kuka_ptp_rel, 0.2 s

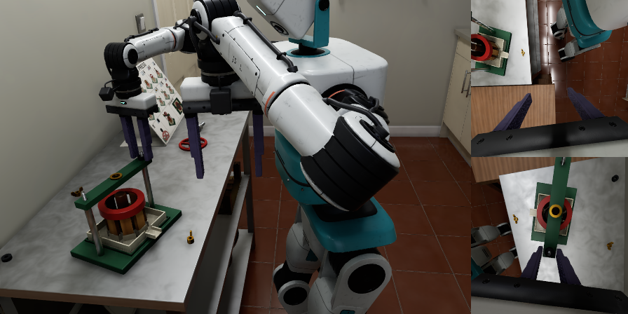R joints 109 18 -98 80 108 -91 5, 498 -68 195, 0 0 -100, 83 -56 0, 36. L joints 120 64 -77 123 125 -114 -32, 295 265 303, 0 0 -100, -98 18 0, 94. Torso joints 383. Base. Camera 343 866 641, -9 -88 -46, -99 14 -7

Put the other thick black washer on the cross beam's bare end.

R: PTP_REL {A1 0.79, A2 0.76, A3 0.63, A4 0.10, A5 0.48, A6 -1.16, A7 -0.40}
L: PTP_REL {A1 0.02, A2 -0.05, A3 0.00, A4 0.00, A5 0.02, A6 0.00, A7 0.05}
